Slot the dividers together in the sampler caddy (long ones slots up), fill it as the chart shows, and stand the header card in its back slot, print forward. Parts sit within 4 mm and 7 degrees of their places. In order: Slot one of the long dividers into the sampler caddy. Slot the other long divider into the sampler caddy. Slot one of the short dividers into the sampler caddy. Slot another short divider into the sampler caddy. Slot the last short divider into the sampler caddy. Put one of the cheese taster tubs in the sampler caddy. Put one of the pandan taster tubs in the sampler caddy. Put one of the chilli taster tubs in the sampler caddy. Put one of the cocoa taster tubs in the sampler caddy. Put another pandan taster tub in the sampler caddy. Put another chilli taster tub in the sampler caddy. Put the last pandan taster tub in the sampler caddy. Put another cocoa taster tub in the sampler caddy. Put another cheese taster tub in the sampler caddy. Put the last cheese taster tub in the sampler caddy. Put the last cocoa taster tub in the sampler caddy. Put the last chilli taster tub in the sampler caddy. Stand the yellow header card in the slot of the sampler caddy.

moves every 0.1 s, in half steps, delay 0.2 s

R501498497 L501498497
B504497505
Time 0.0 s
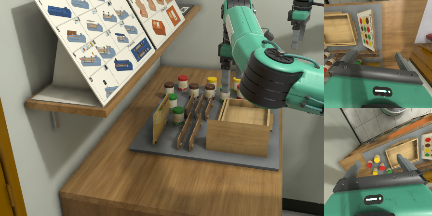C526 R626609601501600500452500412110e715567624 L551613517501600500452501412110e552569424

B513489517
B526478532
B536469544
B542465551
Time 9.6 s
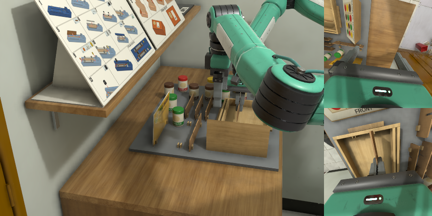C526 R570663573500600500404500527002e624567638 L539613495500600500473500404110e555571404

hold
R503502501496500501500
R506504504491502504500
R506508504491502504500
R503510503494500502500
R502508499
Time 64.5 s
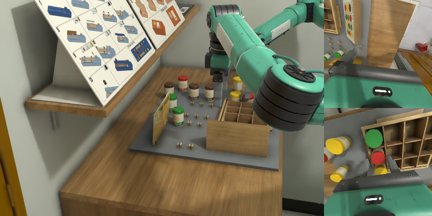C526 R582658599500600500473500404054e654586656 L539613495500600500473500404110e555571404

R400466545503500514500e460484485
R396476547505500519500e460492485
R395480549507500523500e459494484
R393486550508500527500
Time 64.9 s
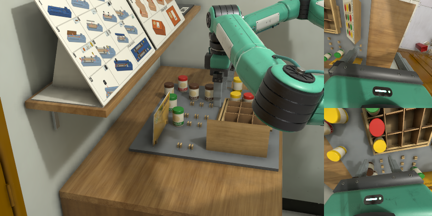C526 R563649607494600501473500404059e648582653 L539613495500600500473500404110e555571404

R393486550509500529500
R390490549509500529500
R388494550509500529500
R388500550509500529500
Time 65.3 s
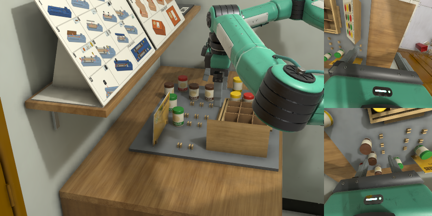C526 R541647618477597506473500404059e640582650 L539613495500600500473500404110e555571404

R392504548507500529500e452512476
R401516545506500528500e449520475
R413526542507500523500
R440536528507500517500
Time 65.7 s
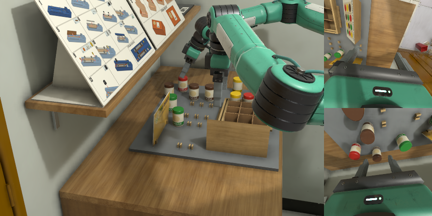C526 R515648629457589512473500404059e629585645 L539613495500600500473500404110e555571404

R467534515505500513500
R489522504
hold
hold
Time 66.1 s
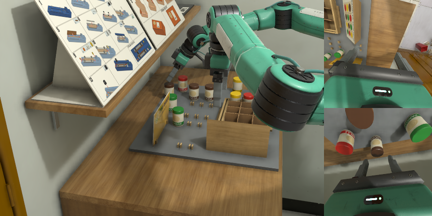C526 R506654634449585514473500404059e625590643 L539613495500600500473500404110e555571404

hold
R500512500
R498524501
R494536500
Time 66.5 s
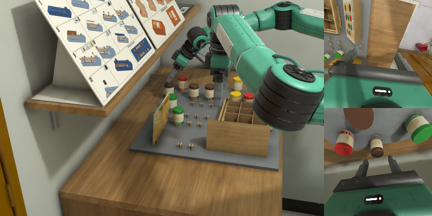C526 R506655634449585514473500404059e625590643 L539613495500600500473500404110e555571404

R492536501
R494530500
R496516501
R500504500
